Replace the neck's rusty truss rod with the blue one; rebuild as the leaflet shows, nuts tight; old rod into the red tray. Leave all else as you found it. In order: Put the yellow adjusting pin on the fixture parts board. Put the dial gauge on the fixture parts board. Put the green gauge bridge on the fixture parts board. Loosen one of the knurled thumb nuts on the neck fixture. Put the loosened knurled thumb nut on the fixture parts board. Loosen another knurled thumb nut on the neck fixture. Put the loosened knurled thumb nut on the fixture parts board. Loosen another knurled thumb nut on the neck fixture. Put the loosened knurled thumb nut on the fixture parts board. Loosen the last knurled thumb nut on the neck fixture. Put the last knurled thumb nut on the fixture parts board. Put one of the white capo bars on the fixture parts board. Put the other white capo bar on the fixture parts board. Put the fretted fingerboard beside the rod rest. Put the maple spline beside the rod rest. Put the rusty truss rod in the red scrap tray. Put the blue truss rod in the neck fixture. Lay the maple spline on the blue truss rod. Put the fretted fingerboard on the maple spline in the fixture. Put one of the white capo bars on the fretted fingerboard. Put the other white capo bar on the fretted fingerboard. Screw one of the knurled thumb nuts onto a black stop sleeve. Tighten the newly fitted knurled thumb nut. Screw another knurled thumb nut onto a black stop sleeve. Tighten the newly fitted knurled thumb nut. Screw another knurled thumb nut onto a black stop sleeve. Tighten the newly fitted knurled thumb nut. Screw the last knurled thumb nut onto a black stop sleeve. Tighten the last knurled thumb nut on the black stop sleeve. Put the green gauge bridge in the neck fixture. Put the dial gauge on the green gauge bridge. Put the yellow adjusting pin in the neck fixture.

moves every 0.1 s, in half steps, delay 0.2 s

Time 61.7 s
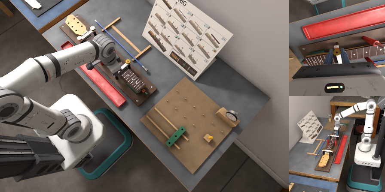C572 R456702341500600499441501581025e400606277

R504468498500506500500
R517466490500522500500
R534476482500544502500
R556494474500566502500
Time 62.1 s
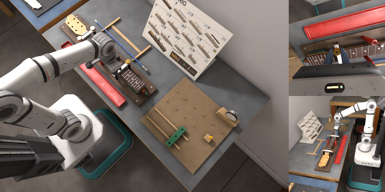C572 R456699341500600499442501582025e399606277

R569508469500584500500
R575518464498592498500
R577518464498594498500
R577520464500594498500
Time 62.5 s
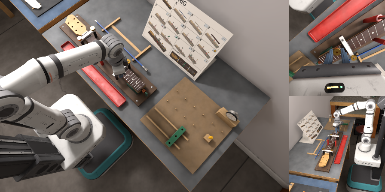C572 R466697337499600500482500598025e401606279

R576518462500596498500
R576518462498596500500
R577520464498594500500
R577520464500594498500
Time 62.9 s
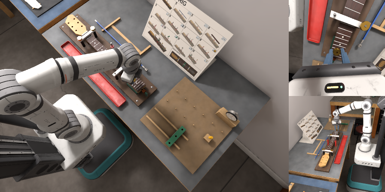C572 R482701329499600500547500588025e409607283

R577520464500594498500
R576520462500594498500
R577524464500594500500
R575522464500596500500
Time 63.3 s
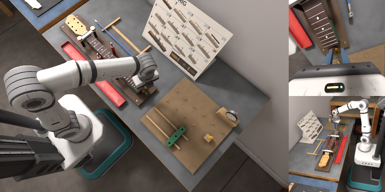C572 R497705322499600500592501539025e420609286

R575524464498594500500
R573526464498590498500
R565530469500582498500
R546532477500558498500
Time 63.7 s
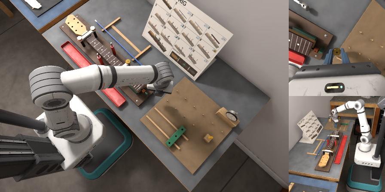C572 R513710314499600500596501473025e433612288

R527532487500532500500
R510520495500512500500
R502508500
hold
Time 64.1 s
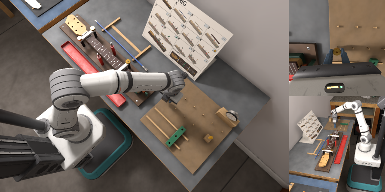C572 R523717309499600500576500435025e443616288

hold
hold
R498502500
R498506500
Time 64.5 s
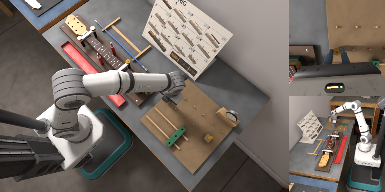C572 R524718309499600500575500434025e443617288

R500510500
R500510500
R500510500
R500510500
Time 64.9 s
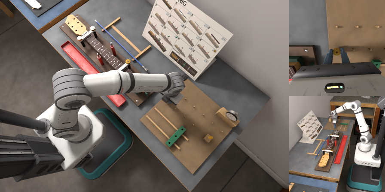C572 R523719309499600500575500434025e444617289

R500510500
R500510500
R500510498
R500510498
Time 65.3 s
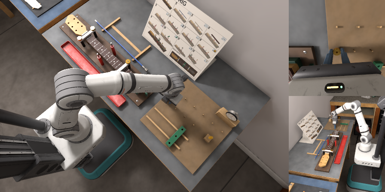C572 R523721309499600500575500434025e445617289

hold
hold
hold
R500500500500500500511
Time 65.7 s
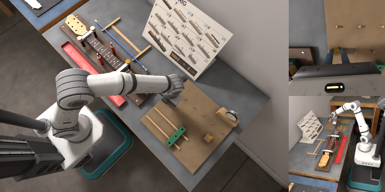C572 R523723309499600500575500434025e445618289

R500498500
hold
hold
hold
hold
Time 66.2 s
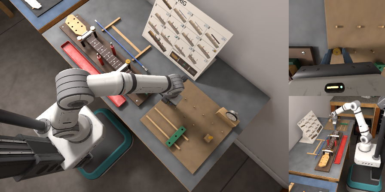C572 R523723309499600500575500434036e445618289

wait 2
R496484504500506500500
R491470509500514500500
R476458523500538500500
R462458536500562500504
R451462545500580500500
R447468550500586500500
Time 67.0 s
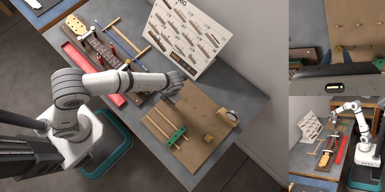C572 R521718311499600500567500425036e442616289

R445470552500590500500
R443472552500592500500
R443472552500592500500
R445472552502592500500
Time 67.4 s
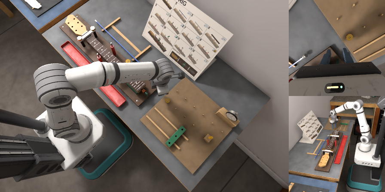C572 R511711321500600499514499401040e432612290

R445474552502592502500
R445476552502592502500
R445478552500592502500
R445476552500592500500
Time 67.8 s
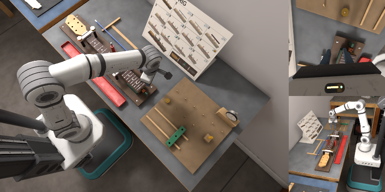C572 R499705332500600499451499413040e424610291

R445476552500592500500
R445476552502592500500
R445478554502592500500
R445478552500590500500
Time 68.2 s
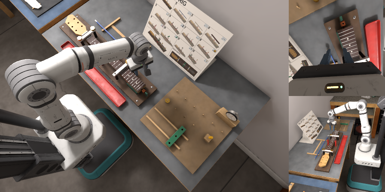C572 R488700343500600499408500461040e418609291

R449484548500584502500
R456492543502574502500
R469506529502552500500
R482518516500530500500
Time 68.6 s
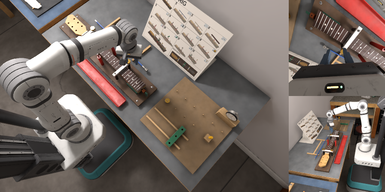C572 R477696353500600499403500523040e414608291

R492516505500514502500
hold
R500500500
hold
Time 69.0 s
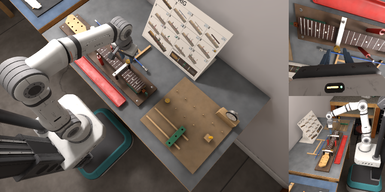C572 R472698357500600499412500547040e414608293

hold
R500508500
R500518500
R500526500
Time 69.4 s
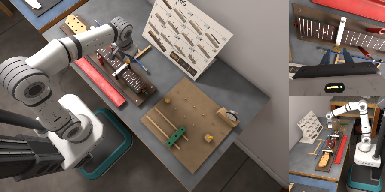C572 R472699357499600500412500548040e414608293

R500524500
R500516500
R500510500
hold
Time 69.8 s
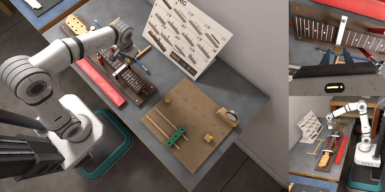C572 R472703357499600500412500548040e415609294

hold
hold
R500500500500500498460
hold
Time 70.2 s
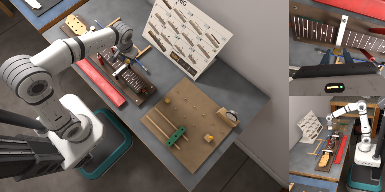C572 R472704357499600500412500548040e415609294

R500500500500500500500
hold
hold
hold
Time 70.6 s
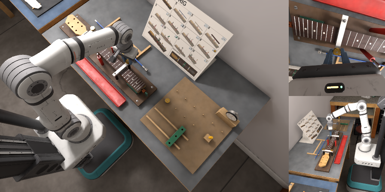C572 R473704357500600499412500548025e415609294

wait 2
R500500500500450500500
R500500500500400500500
R500500500500376500500
R500500500500374500500
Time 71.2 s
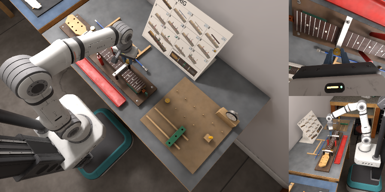C572 R473704357500600499404500527024e415609294

R500500500500374500500
R500500500500374500500
R500500500500374500500
R500500500500374500500
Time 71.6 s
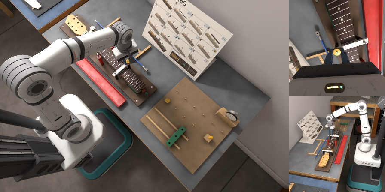C572 R472704357500600500418500442024e415609294

R500500500500374500500
R500500500500374500500
R500500500500374500500
R500500500500374500500
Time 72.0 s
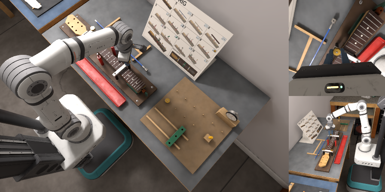C572 R472704357500600500494500400024e415609294

R500500500500372500500
R500500500500372500500
R500500500500374500500
R500500500500374500500
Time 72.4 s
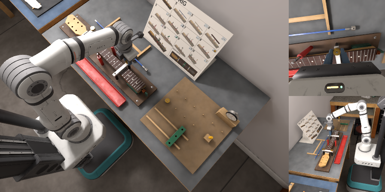C572 R472704357499600499574500433024e415609294

R500500500500374500500
R500500500500374500500
R500500500500374500500
R500500500500374500500
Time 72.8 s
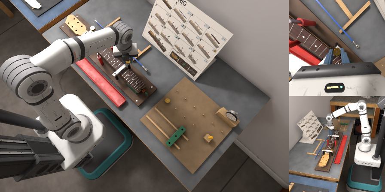C572 R472704357499600499599501516024e415609294

R500500500500374500500
R500500500500374500500
R500500500500374500500
R500500500500374500500
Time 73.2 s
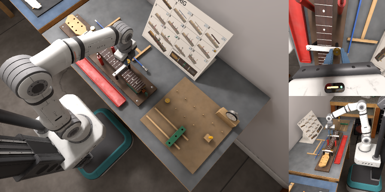C572 R473704357500600499550501587024e415609294

R500500500500374500500
R500500500500382500510
R500500500500420500508
R500500500500472500500
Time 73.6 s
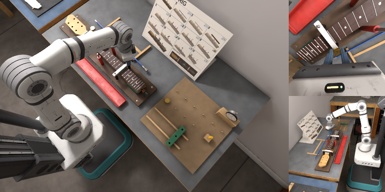C572 R473704357500600499464501593024e415609294

R500500500500542500500
R500500500500596500500
R500500500500622500500
R500500500500626500500
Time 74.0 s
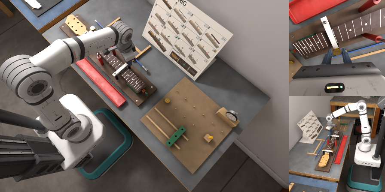C572 R473704357500600499461501592032e415609294

R500500500500626500500
R500500500500626500500
R500500500500626500500
R500500500500626500500
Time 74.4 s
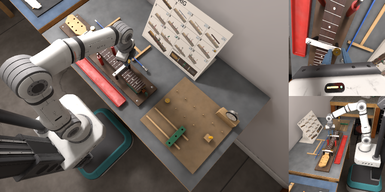C572 R473704357500600499547501588032e415609294

R500500500500626500500
R498498500500628500500
R498498500500628500500
R500500500500626500500
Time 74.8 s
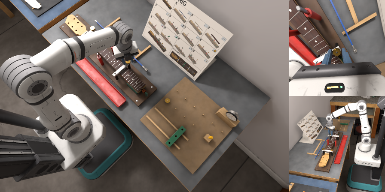C572 R473704357500600499598501518032e415609294

R500500500500626500500
R500500500500626500500
R500500500500626500500
R500500500500626500500
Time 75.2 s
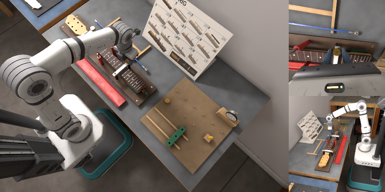C572 R472704357500600499575500434032e415609294

R500500500500626500500
R500498498500626500500
R500500500500628500500
R500500500500628500500
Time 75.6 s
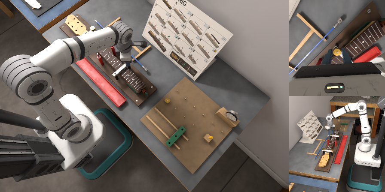C572 R472704357500600499496499400032e415609294

R500500500500626500500
R500498500502626500500
R500500500502626500500
R500500500500618500468
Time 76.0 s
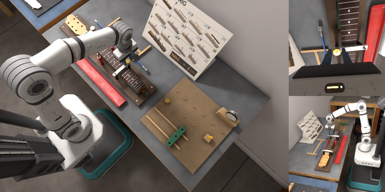C572 R472704357500600499419499441032e415609294

R500500500500578500500
R500500500500526500500
R500500500500458500500
R500498500500406500500
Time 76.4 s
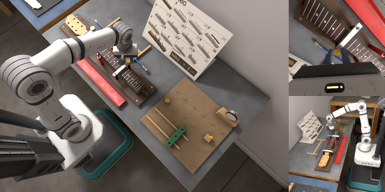C572 R472704357500600500400500504025e415609294

R500498500500380500500
R500498500500374500500
R500498500500372500500
R500498500500372500500
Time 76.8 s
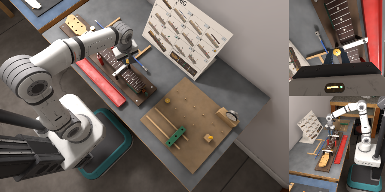C572 R472704357499600500417499444024e415609294

R500498500500374500500
R500498500500374500500
R500498500500374500500
R500498500500374500500
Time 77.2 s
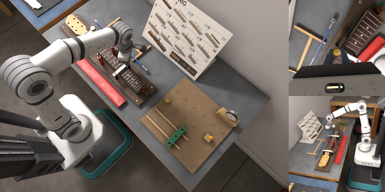C572 R472704357499600499493499400024e415609294

R500498500500374500500
R500498502500372500500
R500498502500372500500
R500498502502374500500
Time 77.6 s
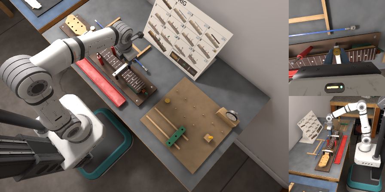C572 R472704357499600499573500432024e415609294

R500498502502374500500
R500498502500374500500
R500498502500374500500
R500498502500374500500
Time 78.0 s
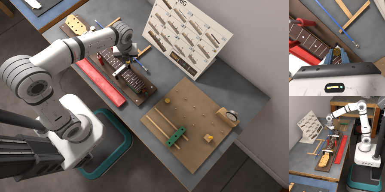C572 R473704357500600499599500515024e415609294

R498498502500372500500
R498498502500372500500
R498498502500374500500
R498498500500374500500
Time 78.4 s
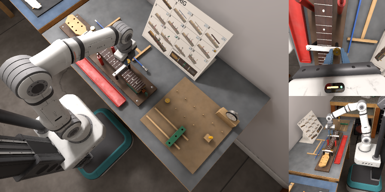C572 R473704357500600499550501587024e415609294

R498498500500374500500
R498498500500382500500
R498498500500422500500
hold
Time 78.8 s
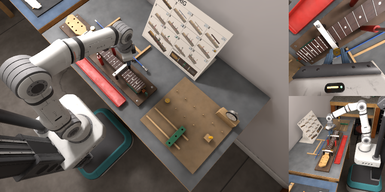C572 R473704357500600499464501593024e415609294

hold
hold
R498498500500498500510
R498498500500504500508
R498498500500548500500
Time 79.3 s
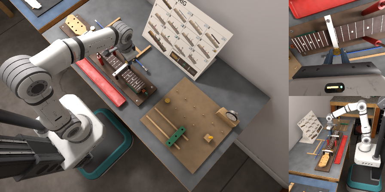C572 R473704357500600500443500582024e415609294

R498498500500596500500
R500500500500622500500
R502500500500626500500
R500500498500626500500
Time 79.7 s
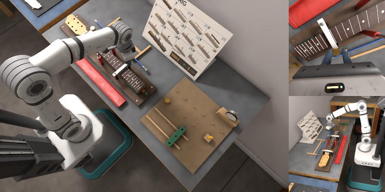C572 R472704357500600500471500596032e415609294

R500500498500626502500
R500500500500626500500
R500500500500626500500
R500500500500626500500
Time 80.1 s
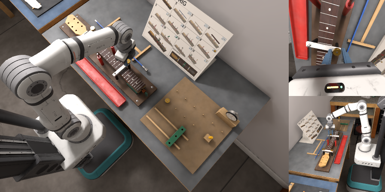C572 R472704357500600499557501582032e415609294

R500500500500628500500
R500500500500628500500
R500500500500626500500
R500500500500626500500
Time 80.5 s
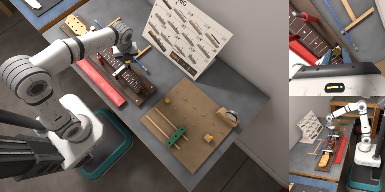C572 R473704357500600499600500507032e415609294

R500500500500626500500
R500500500500626500500
R500498500500626500500
R500498500500626500500
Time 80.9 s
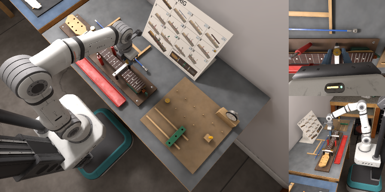C572 R472704357500600499568499426032e415609294

R500500500502626500500
R500500500502628500500
R500500500500628500500
R500500500500626500500
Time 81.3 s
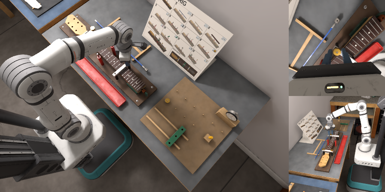C572 R472704357500600499485499401032e415609294

R500500500500626500500
R500500498500626500500
R500500500500618500468
R500500500500578500500
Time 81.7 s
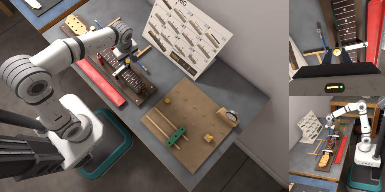C572 R473704357500600499413500450032e415609294

R500498500500526500500
R500498500500458500500
R500500500500406500500
R500500500500380500500
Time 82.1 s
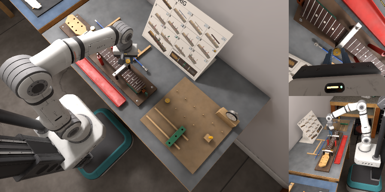C572 R472704357499600499400500504026e415609294

R500500500500374500500
R500500500500374500500
R500500500500374500500
R500500500500372500500
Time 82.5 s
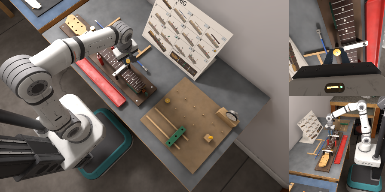C572 R472704357500600499424499435025e415609294

R500500500500372500500
R500500500500374500500
R500500500500374500500
R500500500500374500500
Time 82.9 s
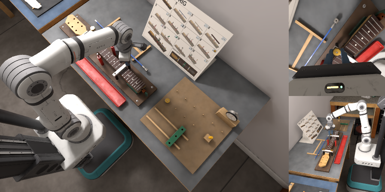C572 R472704357500600499504499400025e415609294

R500500500500374500500
R500500500500374500500
R500500500500372500500
R500500500500372500500
